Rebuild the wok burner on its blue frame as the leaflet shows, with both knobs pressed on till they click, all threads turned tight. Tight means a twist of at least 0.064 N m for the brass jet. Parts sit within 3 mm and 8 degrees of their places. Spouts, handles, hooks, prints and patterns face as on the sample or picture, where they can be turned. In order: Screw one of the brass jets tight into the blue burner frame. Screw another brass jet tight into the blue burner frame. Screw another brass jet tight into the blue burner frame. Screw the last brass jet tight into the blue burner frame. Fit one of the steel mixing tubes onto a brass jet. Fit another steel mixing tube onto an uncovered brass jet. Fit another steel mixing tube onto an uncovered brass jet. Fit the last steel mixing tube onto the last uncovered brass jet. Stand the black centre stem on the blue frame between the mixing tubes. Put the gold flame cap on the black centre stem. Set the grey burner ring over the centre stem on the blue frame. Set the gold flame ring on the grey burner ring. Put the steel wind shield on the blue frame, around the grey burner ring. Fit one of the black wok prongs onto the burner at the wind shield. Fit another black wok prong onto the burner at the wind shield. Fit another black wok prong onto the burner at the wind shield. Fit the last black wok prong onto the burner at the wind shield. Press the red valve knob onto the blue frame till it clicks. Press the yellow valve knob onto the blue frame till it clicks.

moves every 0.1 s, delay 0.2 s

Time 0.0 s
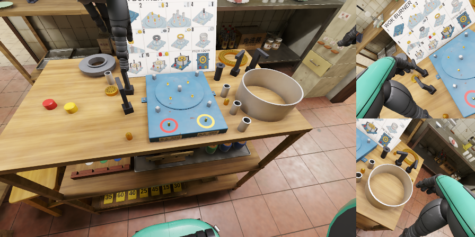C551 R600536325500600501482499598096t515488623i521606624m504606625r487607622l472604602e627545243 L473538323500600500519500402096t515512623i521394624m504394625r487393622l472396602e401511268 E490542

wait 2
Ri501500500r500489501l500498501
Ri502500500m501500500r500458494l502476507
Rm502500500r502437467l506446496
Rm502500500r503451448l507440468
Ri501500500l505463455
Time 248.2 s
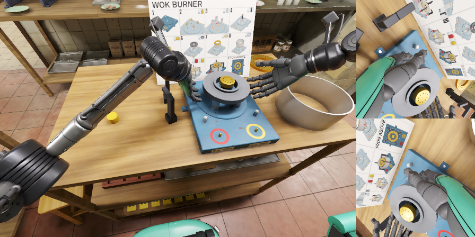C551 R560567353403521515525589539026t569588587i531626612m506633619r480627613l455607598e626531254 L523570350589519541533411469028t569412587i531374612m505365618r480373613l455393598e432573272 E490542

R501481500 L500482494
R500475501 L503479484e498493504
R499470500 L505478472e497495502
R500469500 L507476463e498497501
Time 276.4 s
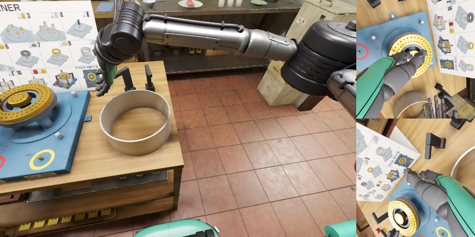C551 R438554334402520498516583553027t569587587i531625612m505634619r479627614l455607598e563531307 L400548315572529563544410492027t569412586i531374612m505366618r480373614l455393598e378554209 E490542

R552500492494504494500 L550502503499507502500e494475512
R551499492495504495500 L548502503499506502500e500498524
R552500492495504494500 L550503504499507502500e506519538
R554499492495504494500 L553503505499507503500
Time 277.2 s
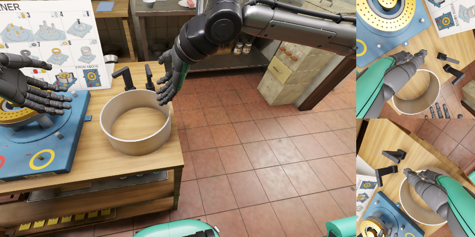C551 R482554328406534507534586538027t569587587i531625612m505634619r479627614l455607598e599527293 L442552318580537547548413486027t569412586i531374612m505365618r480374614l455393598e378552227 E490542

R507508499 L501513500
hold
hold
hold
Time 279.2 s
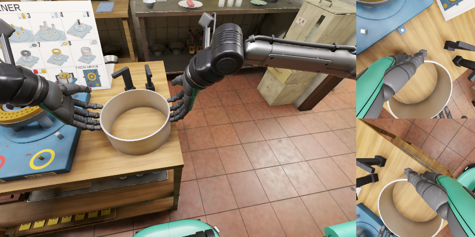C551 R487569326410542509542584533020t568588587i530616617m507630621r482624615l457599602e601532292 L454570319581542542552416485020t568412586i530384617m507369620r482375614l457401603e382561232 E490542

R492457499500498504500m499486507r500484507e497484502 L504457499m499514507r500516508
R488448499500497504500m500485507r500482508e492481505 L501448498501499496500m499515507r500518509
R476447500500497504500m500484507r501481508 L490448499501499496500m500517507r501520509
R463452502500497504500m500483507r501481508 L478453501501498496500m500517507r501521509
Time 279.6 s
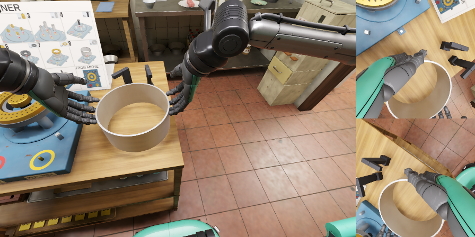C551 R487562326410542509543585532020t568588587i530616617m505631621r480624614l457599602e600528292 L454563319580542543552416486021t568412586i530384617m505368620r480374613l457401603e383558235 E490542

R449465502500497505500m500482507r501480508 L464466502m500518507r501521509
R440476501499497505500m500482507r501479508 L456477502501499495500m500517507r501522509
R435485500m500482507r502478508e447491520 L452486501502499495500m499517507r501522509
R434489500499498506500m500482507r502478508e447490515 L452490502502498495500m499517507r502522508
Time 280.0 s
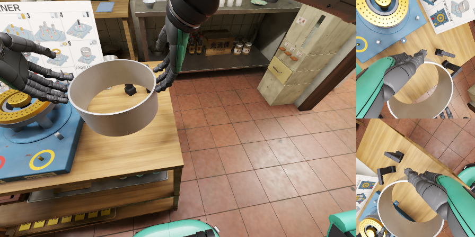C551 R476542327410543506542584534018t568588587i530616617m505628622r480622616l457599602e588520299 L443543318578543545553416488019t568412586i530384617m506372622r480378616l457401603e381552237 E490542

R434491500500497506500m500482507r502477509 L452492502m499517507r502523508
R434491500m499482507r501477509 L452492503502498494500m499517507
R433491500499498506500m499482507r501476508 L452492503m499518507r502523508
R432490500499498507500m499482506 L453492504502498494500
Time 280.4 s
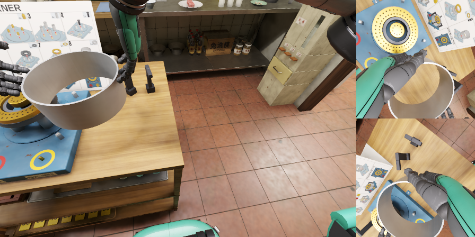C551 R454538329410544503542584536017t568588587i530616617m506626623r481620617l457599602e567515305 L420540318577543547554416489018t568412586i530384617m506374623r480381617l457401603e377547227 E490542

R432490499499497507500r501476508 L453492504r502523507
R433491498499497507500e440498489 L454492504502498495500r502523507
R433492497r501476507e441490481 L455492504m499518507r502524507
R436492497499498507500m498484506e442486475 L458493504502499494500
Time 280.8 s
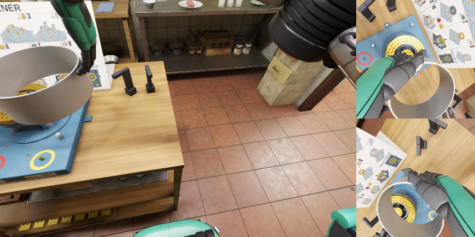C551 R431536331410544500541583537016t568588587i530616617m506623624r481618618l457599602e544514304 L397537318575543549554416491017t568412586i530384617m506375624r480382618l457401603e375543222 E490542

R448496496r501476507e454493478 L470498504503499494500
R463502495499499507500 L485505504
R478504494m499485505 L499505505r502523507
L508500505502500494500
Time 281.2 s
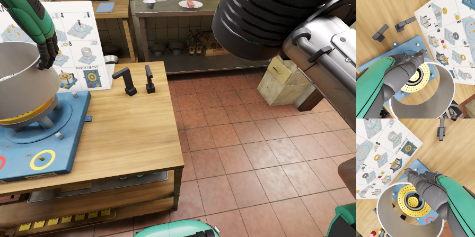C551 R412534332410544498540583538016t568588587i530616617m506623625r481617618l457599602e522509295 L378535318574544551554416492017t568412586i530384617m506376624r481383618l457401603e375542224 E490542

R490497494m499486505r502477507 Lm499517506
R489497493498499507500 Lm498517505
hold
Rm499487505
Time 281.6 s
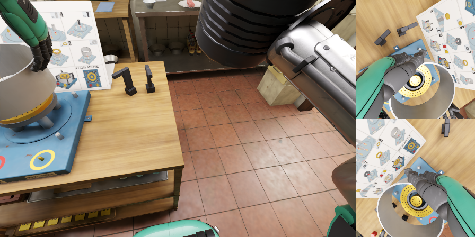C551 R408536332410544498540583539016t568588587i530616617m505622625r480617618l457599602e518510293 L373537318573544552555417493017t568412586i530384617m506376624r481384619l457401603e375542223 E490542

R489497492
hold
R490501492m499487504 L511502504r503522506
R489508491497500506500 L510509503502501493500m498516505r503521506
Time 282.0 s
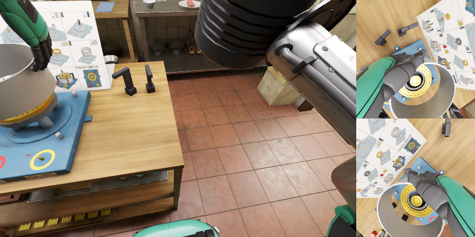C551 R407536332410544498540583539016t568588587i530616617m506623625r481617618l457599602e518510293 L373537318573544552555417493016t568412586i530384617m506377624r480384619l457401603e375542223 E490542

R488517491r502476507 L510518503m498515505
R488523491m499488504 L510524503
R489527492 L511528504
R490529492 L511530504
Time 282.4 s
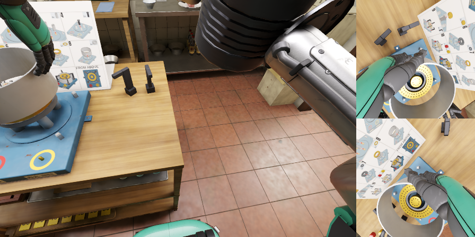C551 R407540332411545498540583538016t568588587i530616617m506623624r481617618l457599602e518511294 L373541318573544552554416494016t568412586i530384617m506377624r481384619l457401603e375542221 E490542

R489530492 L511531503m498514506
R489530492m498489504r501475508 L511530503r502520506
R489525492e501513503 L511526503
R490518492 L511519503m498515505r502520507e502510495
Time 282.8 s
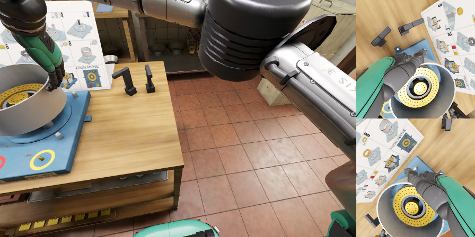C551 R407552332411545498540583538016t568588587i530616617m506623624r481617618l457599602e520517296 L373553318574544552554416493016t568412586i530384617m506377624r481384619l457401603e375544215 E490542

R490512492 L511513503e502508497
R490508492e499513502 L511509503
R490505492m499489504r503474507 L511507503
hold
